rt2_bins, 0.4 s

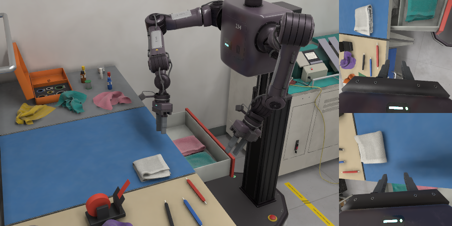R 483 23 872, 17 31 -94, 0 -95 -31, 47. L 304 302 891, 50 -8 -86, -87 0 -50, 32. Base. Camera 1004 1278 1744, -35 -79 -50, -91 41 -1

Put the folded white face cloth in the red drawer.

0 181 169 119 120 129 128 147 128 128 128 128 128 128 180 128 128 128
